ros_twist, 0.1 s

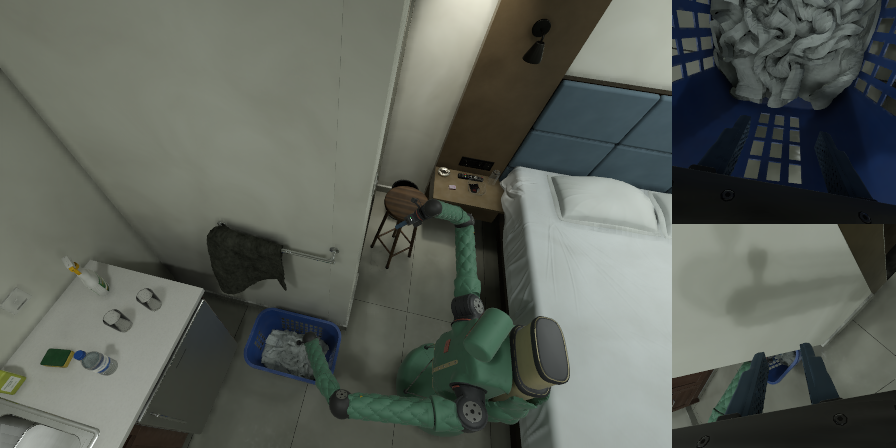R 504 -515 1017, 61 12 -78, -48 -73 -49, 33. L 829 10 236, -14 1 -99, -8 -100 0, 66. Camera 647 526 2362, 11 -58 -81, -97 -24 4

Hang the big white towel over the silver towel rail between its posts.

right_twist: {linear: {x: 0.000, y: 0.000, z: 0.000}, angular: {x: 0.00, y: 0.00, z: 0.00}}
right_gripper: {position: 0.033}
left_twist: {linear: {x: -0.003, y: -0.003, z: -0.111}, angular: {x: 0.00, y: 0.00, z: 0.00}}
left_gripper: {position: 0.058}
